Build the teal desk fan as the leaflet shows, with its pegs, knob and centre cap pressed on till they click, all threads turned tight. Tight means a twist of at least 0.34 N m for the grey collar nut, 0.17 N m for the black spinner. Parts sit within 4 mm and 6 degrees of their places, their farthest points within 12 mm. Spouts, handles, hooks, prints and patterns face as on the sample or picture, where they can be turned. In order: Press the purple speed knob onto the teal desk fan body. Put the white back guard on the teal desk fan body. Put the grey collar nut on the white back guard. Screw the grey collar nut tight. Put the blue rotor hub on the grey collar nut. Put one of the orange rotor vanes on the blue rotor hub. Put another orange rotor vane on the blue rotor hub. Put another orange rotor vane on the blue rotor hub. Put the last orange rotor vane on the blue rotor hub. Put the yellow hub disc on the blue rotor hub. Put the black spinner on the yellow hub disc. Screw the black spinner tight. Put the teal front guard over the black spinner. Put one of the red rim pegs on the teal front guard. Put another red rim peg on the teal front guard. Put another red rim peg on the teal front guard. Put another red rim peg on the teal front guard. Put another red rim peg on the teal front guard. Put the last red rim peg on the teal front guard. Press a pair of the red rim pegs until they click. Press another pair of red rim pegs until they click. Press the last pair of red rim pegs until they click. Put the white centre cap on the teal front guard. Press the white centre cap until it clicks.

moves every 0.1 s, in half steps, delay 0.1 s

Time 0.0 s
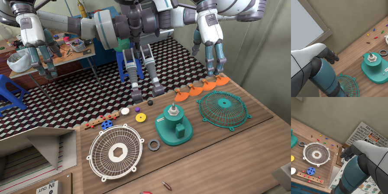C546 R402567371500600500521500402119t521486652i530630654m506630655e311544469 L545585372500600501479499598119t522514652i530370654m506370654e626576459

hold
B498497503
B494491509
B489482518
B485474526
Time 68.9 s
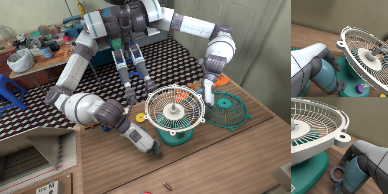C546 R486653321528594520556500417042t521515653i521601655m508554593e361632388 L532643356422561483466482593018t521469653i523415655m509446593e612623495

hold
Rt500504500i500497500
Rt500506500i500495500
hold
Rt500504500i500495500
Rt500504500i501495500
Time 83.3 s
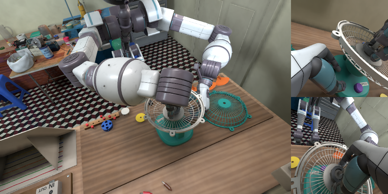C546 R512617344501600501530499595040t521516653i521600654m508554593e418581375 L528648355422560482467485593018t521469653i522415655m509446593e610626493

R507508493 Li493482500
Rt500504500i500495500
R503506494500506500500t500504500i501495500
R500506496500524500500t500504500i501495500
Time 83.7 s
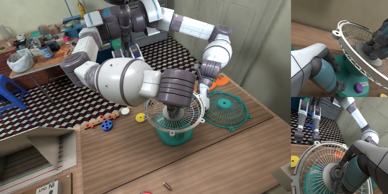C546 R512618343500600500529500596033t521521653i521594655m508554593e420581375 L528648355422560482467485593018t521469653i522415655m509446593e610626493

R501504494500548500500t500504500i501495500e440502493
R501504494500576500500t500499500i500496500
R501502494500596498500t501502500i500498500e382494495
R498504496500606498500t501507499i500493499m500500497
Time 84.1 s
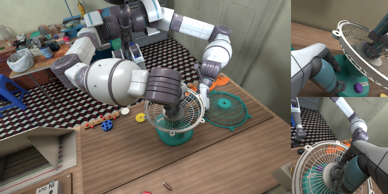C546 R512618343499600500563501578030t521522654i522591655m508554593e410582374 L528648355422560482467485593018t521469653i522415655m509446593e610626493

R499502494500606496500t502512498i501489498m500499496e381474507
R500502496500600496500i501488498
R500500496500594496500t502512498i502487498m500500496e411450518
R500500498498588496500t501511498m500500496
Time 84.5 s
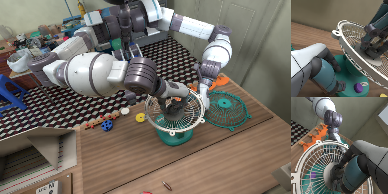C546 R512618343499600501598501519027t521524653i522591655m508553589e388577375 L528648355422560482467485593018t521469653i522415655m509446593e610626493

R500500498498582496500m500500496
R500500498498578498500i501487498m500500496e468436521
R500500496500576498500 Li493482501
R500500496498578498500m500500496
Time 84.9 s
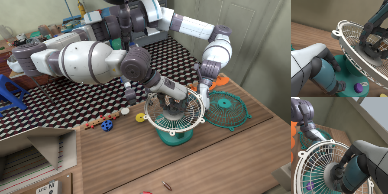C546 R512618343500600501593501464027t521525653i522591655m509554584e378566378 L528648355422560482467485593018t521469653i523415655m509446593e610626493

R500500498498580500500e511472505
R500500498498584500500m500501497e527520489
R500500496500590500500e546532483
R500500496500598500500
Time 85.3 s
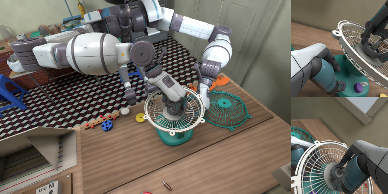C546 R512618343501600502560501420027t521526653i522592655m509554580e380561379 L528648355422560482467485593018t521469653i522415655m509446593e610626493

R502500498498604502500m500502499
R502500498498608504500e602464501 Li493481500
R502500498500610504500e616454509
R500500498500610504500e619458513
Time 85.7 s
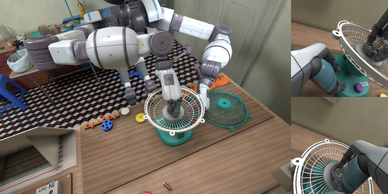C546 R511618343502600502494502400028t522525653i522592655m508556579e395560378 L528648355422560482467485593018t521469653i522415655m509446593e610626493

R500500498500608504500e617466517
R500502498500608504500e619446531
R500500498500608504500e615452535
R502498498500592504500e596476527
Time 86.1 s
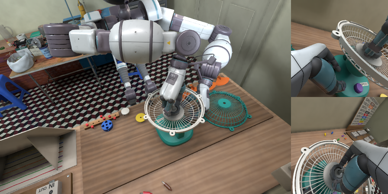C546 R511619343502600501428502431029t523524653i522590655m508556579e417552381 L528648355422560482467485593018t521469653i523415655m509446593e610626493

R500500498502570504500e565500515
R500500498502540502500t498512499
hold
Li493481501
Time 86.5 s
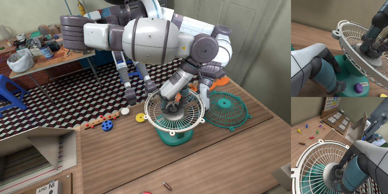C546 R512619344501600501406501467029t522523653i522590655m509556579e431550385 L528648355422560482467485593018t521469653i523415654m509446593e610626493

R500500498
hold
Rt500508499i501493499
Rt500501500i500499500
R500498498t500499500i500501500
Li493481500
R502498496500496500500t499500500i500501500
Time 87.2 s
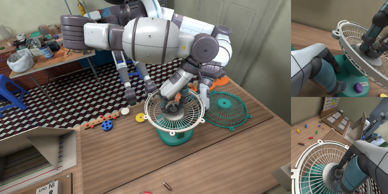C546 R511618344501600501405501467031t522522654i522591655m508556579e431550385 L528648355422560482467485593018t521469653i522415655m509446593e610626493

R502502496500486500500t500499500i500501500
R502502496500470500500t500496500i499504500
R502504496500450502500t500494500i499508500m500499506e466480500
R504502496500430500500m500500507
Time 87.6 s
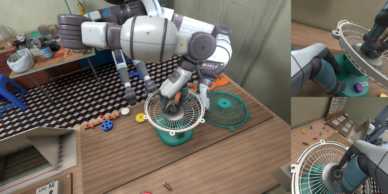C546 R511617344501600501411501455035t522519654i522594655m509556579e429548385 L528648355422560482467485593018t521469653i522414654m509446593e610626493

R504502498502410500500t500497499m500500507e422476495 Li493481501
R502502498502396500500t500500499m500500507
R498504498500390500500m500499506e386492491
R498504496500388498500m500499505
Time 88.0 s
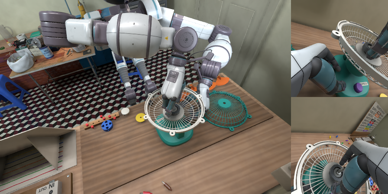C546 R512617344499600501455500411041t522516653i521600655m509555589e416544384 L527648355422560482467485593019t521469653i522414655m509446593e610626493

R498502496502388496500m500499503e372522490
R499504494502390496500
R499502494502396496500e392540494 Li493482501
R499504494502402496500
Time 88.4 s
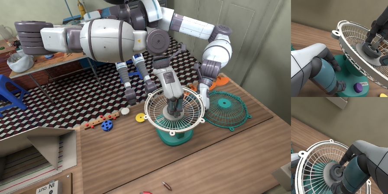C546 R511617344499600500528501404040t522517653i521600655m508554593e393548382 L528648355422560482467485593019t521469653i522414655m509446593e610626493

R501502494502410496500
R499504492502416498500e447552492 Li494482500
R501504490502420498500e465548492
R503504490502422498500
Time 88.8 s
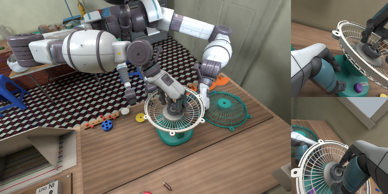C546 R510616344499600500579501438040t522517653i521600655m508554593e379557381 L528648355422560482467485593018t521469653i522415655m509446593e610626493

R503506492504424498500 Li494482500
R503504492504424498500
R503504492504420498500e528564481
R505506492502418498500e544560481
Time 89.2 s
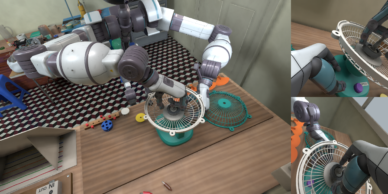C546 R510616343500600500599500486040t522517653i521600655m508554593e377568378 L528648355422560482467485593018t521469653i522415655m509446593e610626493

R505506492502414500500e564554481
R505508494504406500500e584546483
R507508495504400502500e608536486
R507510495502394502500e624522492
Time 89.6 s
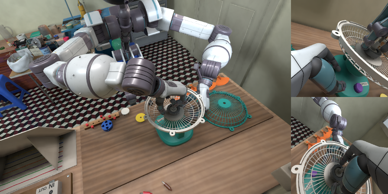C546 R511616343501600500589499546040t522517653i521600655m508554593e388579375 L528648355422560482467485593018t521469653i522415655m509446593e610626493

R508510497502400502500e625510500
R508508501502418502500e610502502
R508508505502444504500m500500501e576500506
R504508502502472504500
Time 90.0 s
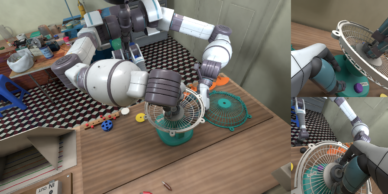C546 R512617343502600500545499589040t522517653i521600655m508554592e410582374 L528648355422560482467485593018t521469653i523415655m509446593e610626493

hold
hold
R502504496
hold
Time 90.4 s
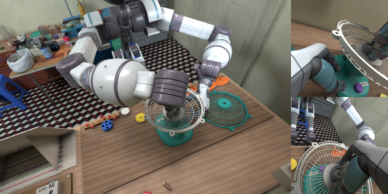C546 R512618344501600501539499592040t522517653i521600655m508554593e415582374 L528648355422560482467485593018t521469653i522415655m509446593e610626493

hold
R503506494
R505508492
R505508492
hold
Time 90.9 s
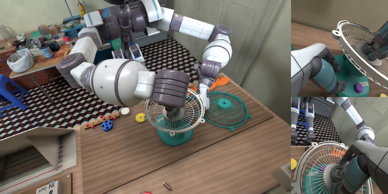C546 R512618343501600501539499592040t522517653i521600655m508554593e416582374 L528648355422560482467485593018t521469653i522414655m509446593e610626493

hold
R500504496500498500500t500501500
Rt500504500i500496499
Rt499505500i500495499
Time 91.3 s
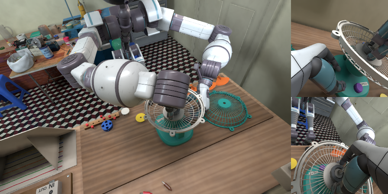C546 R512618343501600501538499592040t522517653i521600655m508554593e416582374 L528648355422560482467485593018t521469653i522414655m509446593e610626493

R502504496500504500500i500495500
R503504494500522500500t499504500i500496500
R503504494500544500500t500503500i500496500e448500494
R501504494500570500500t501503500i501495500
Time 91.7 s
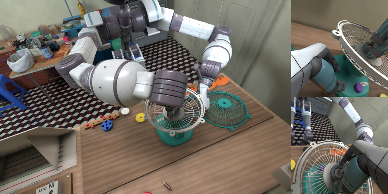C546 R512618343500600500546500589032t521522653i521594654m509554593e414582374 L528648355422560482467485593018t521469653i522414655m509446593e610626493

R501502494500592500500t501503500i500501500e390494498 Li494483501
R499504494500604498500t501502500i500497500e375484504
R500504496500604496500t502506499i501493499m500500497
R500504496500598496500t502510499i501488499m500499496e400462515
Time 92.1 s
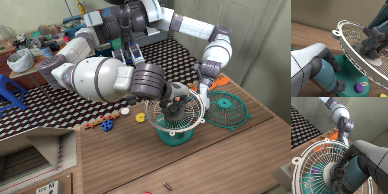C546 R512618342499600500589501545030t520523653i522594655m509554593e396581374 L528648355422560482467485593018t521469653i522415655m509446593e610626493

R502502496500592496500t501510499
R502502496500588496500t501511499i501489499m500500496e439436521
R502504496498584496500t501512498i501488498m500500496 Li494483500
R502504496498580498500m500500496
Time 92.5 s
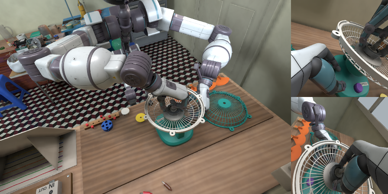C546 R512618343500600501599500484027t521525653i522590655m509554588e381571377 L528648355422560482467485593018t521469653i522414655m509446593e610626493

R503504494500578498500t502513498m500500496
R503504494500576500500e509458509 Li494484501
R502504496500580500500t502512498m500500496e519500496
R502506496498588500500e536536484
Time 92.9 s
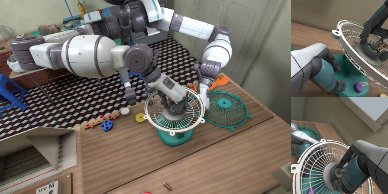C546 R512618343500600502577501436027t521525653i522590655m509554583e379560380 L528648355422560482467485593019t521469653i522414655m509446593e610626493

R502506496498596500500t502513498m500501497
R502504496498602502500
R504504496500604502500e597468499
R504504496500606502500m500501498e608462504
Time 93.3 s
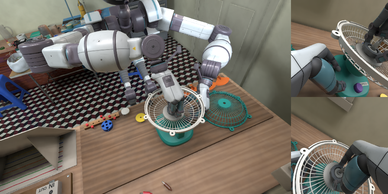C546 R512619343502600501521501402027t521525653i522590655m509555580e388563378 L528648355422560482467485593019t521469653i522414655m509446593e610626493

R502504496500606502500e614456511
R502504496500606504500 Li494485501
R502504496500606504500e618462521
R502506496502606504500e621446533
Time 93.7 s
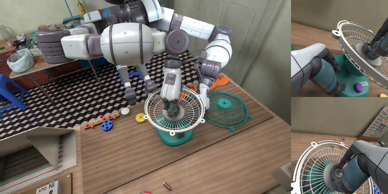C546 R512619343503600501451502413027t520525653i522590655m509555578e408556379 L528648355422560482467485593019t521469653i522414655m509446593e610626493

R502502496502602504500e609460532
R502504496502584504500e586488522
R503504494502560504500e560492519 Li494485500
R503502494502532502500
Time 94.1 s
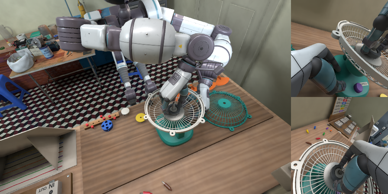C546 R512619343502600500411502454028t520524653i522590655m509555578e427550384 L528648355422560482467485593019t521469653i522414655m509446593e610626493

R500504496502514502500
R500504496
hold
Rt504512498i501490498
R501502494t502506499i501495499
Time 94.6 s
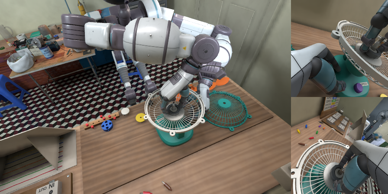C546 R512619343501600500405501467028t520524653i522590655m509555578e432549385 L528648355422560482467485593018t521469653i522414655m509446593e610626493

Rt499500500i500501500e502492504
R501500494t500499500
R502498496i500501500
R502498496502492500500t501500500i500501500
R502498496502480500500t501500500i500502500
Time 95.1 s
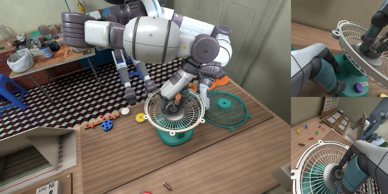C546 R512618343501600500405501468031t519522653i522591655m509555578e432548386 L528648355422560482467485593018t521469653i522414655m509446593e610626493

R502498496502462500500t500496500i499505500m500500502
R502498498500442500500t501493500i499508500m500499507
R504500500500418500500t501493500e430474496
R502504500500398500500t501497500i500504500m500500507 Li494485501
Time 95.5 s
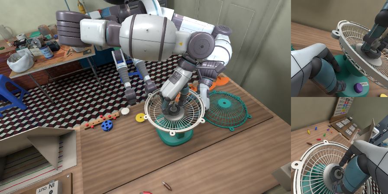C546 R512617343500600501416501446036t520519653i521596655m509555581e427546385 L528648355422560482467485593018t521469653i522415655m509446593e610626493

R502504500502386500500t501500500m500500507e386486491
R498506498502380498500m500500507e372500490
R498504498502382498500
R496504496502384498500m500500503e369536488
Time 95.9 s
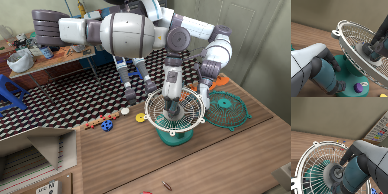C546 R512617344499600501475501403041t521516653i521599655m509554590e407543384 L528648355422560482467485593019t521469653i522414655m509446593e610626493

R498504496502390496500
R499506494502400496500e402550491
R499506494502408496500
R501504492502414496500e447550492
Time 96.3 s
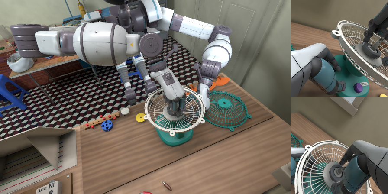C546 R511617344499600500548501412040t521516653i521599655m509554593e385551382 L528648355422560482466485593018t521469653i522414655m509446593e610626493

R501504492502420496500e461556490
R501504492502422498500e475560487
R503504492502422498500e492584479
R505504490504422498500e509606475 Li494486500
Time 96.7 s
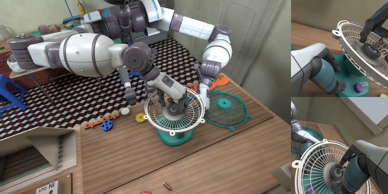C546 R511617343500600500588500452040t521516653i521599655m509554593e377561380 L528648355422560482467485593019t521469653i522414655m509446593e610626493

R503508492504422498500
R503510492504418500500
R505502492502412500500
R507506495504406500500e586540485 Li494485501
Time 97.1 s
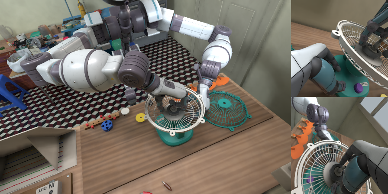C546 R511617342500600500600500504041t521516653i521600655m509554593e381578376 L528648355422560482467485593018t521469653i523415654m509446593e611626493

R507510495504398502500
R507510495502394502500
R510512501502408502500e619508497
R511508505504430502500e596496503
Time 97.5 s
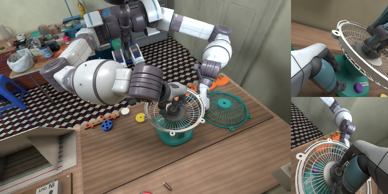C546 R511617342501600500575499566041t521516653i521600655m509554593e400585373 L528648355422560482467485593019t521469653i522414654m509446593e610626493

R508504503502460504500
R504504500
Li494486501
hold
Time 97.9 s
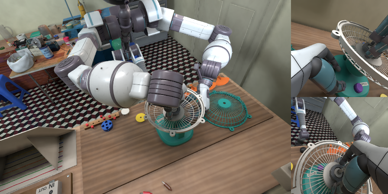C546 R512618343501600500549499587041t521516653i521600655m509554593e412584374 L528648355422560482467485593018t521469653i522415654m509446593e610626493

R502504496502500500500
R504504498502498500500t500504500i500496500
Rt500505500i500495500
R502502498502498500500t500505500i500495500
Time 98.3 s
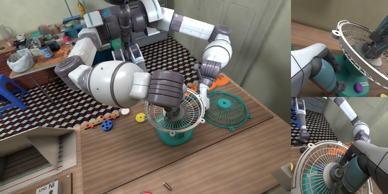C546 R512618343501600501549499587040t521516653i521599655m509554593e413585374 L528648355422560482467485593019t521469653i522414654m509446593e610626493

R500502496502500500500t500504500i501495500 Li494486502
R502504496502512500500t500504500i501495500
R502506496500532502500i501495500
R501506494500556502500t500499500i500495500e432498497
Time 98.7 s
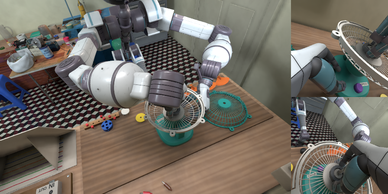C546 R513618343501600502551498586031t521522653i522593655m509554593e412585374 L528648355422560482467485593018t521469653i522415656m509446593e610626493

R500504496500580500500i500499500 Li494485500
R501502494500596498500t501504499i500496499m500500499e385488503
R499504494500602498500t501510499i501492499m500500496
R501504494500598498500t501513498i501488498e402462513
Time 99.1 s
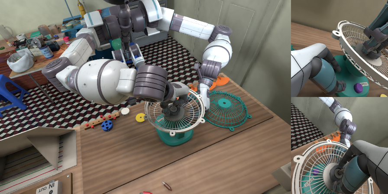C546 R512618343499600501585500552031t521521653i522591655m509554593e396584374 L528648355422560482467485593018t521469653i522415655m509446593e610626493

R501504494498592498500m500500496 Li494485500
R500502496498588498500i501487498m500500496
R500504496498584498500m500500496e456446515
R501504494498580498500m500500496
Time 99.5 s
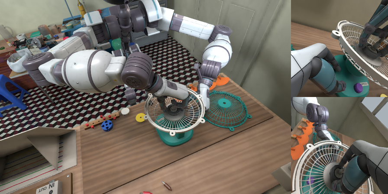C546 R512618343499600502600501490029t521523653i522591655m509554588e381575376 L528648355422560482467485593018t521469653i522415655m509446593e610626493

R501504494498580498500m500500496e490436515
R500504496498580500500e508470505
R500504496498582500500m500500496e521508494
R500506496500588500500
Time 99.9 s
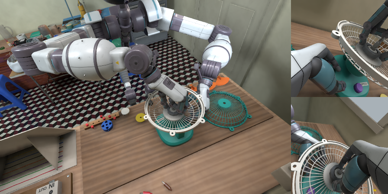C546 R512618343501600501579500439029t521523653i522591655m509555583e379565379 L528648355422560482467485593019t521469653i522414655m509446593e610626493

R502504496500594500500
R502504496500598502500m500501498
R502504496500600504500e595468498
R502504498500602504500e606460504
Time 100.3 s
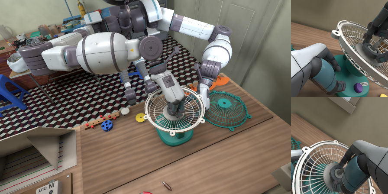C546 R512619343502600502529501404029t521523653i522590655m509555580e388565377 L528648355422560482467485593019t521469653i522414655m509446593e610626493

R502504498500602504500e610456510
R502504498500602504500e611468512
R502506498502602504500e614454523
R502504498502602504500e617436535
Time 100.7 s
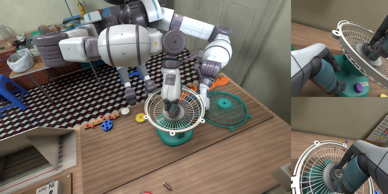C546 R512619343502600501460502408029t521522653i522590655m509556579e408558378 L528648355422560482467485593019t521469653i522414655m509446593e610626493

R502504498502600504500e607454534
R504504498502586502500e586484524
R504504496502564502500e566486521
R502502496502536502500
